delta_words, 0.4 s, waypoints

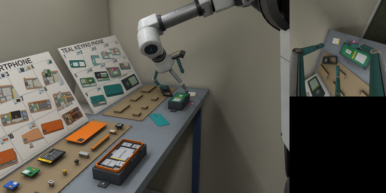R 129 343 1121, 41 71 58, -41 71 -58, 106, tips 0 -60 200, 51 30 200, -51 30 200. Base. Camera 431, -1 33 94, 100 4 0

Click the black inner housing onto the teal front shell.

R left 9 down 1 away 63 tipnear 3 cw 26 tipleft 10 open 13t500494500i506503500m494503500 B500500500
